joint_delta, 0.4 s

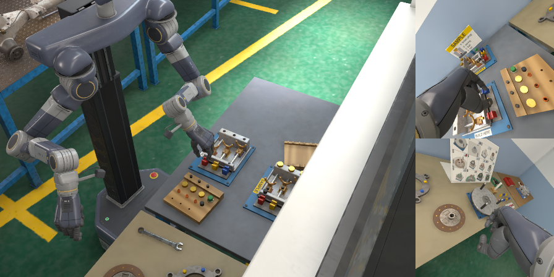R joints 107 54 -77 111 34 -83 39, 356 -521 222, 0 0 -100, 67 -75 0, 10, tips 18 29 106, 18 65 108, 6 43 74, -10 40 66, -21 39 59. L joints 10 29 -68 103 -8 -102 66, 427 11 143, 0 4 -100, -98 -18 0, 12, tips 15 -27 125, 15 -66 126, 6 -43 75, -10 -40 66, -21 -39 60. Torso joints 618. Base. Camera 1122 -849 1358, -43 55 -71, 80 60 -2

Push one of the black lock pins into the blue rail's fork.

R500500500501500499500501t500500500i500500500m500500500r500500500l501500500 L440502494376504613542501t500500500i500500500m501500499r500500500l500500500 B500500500
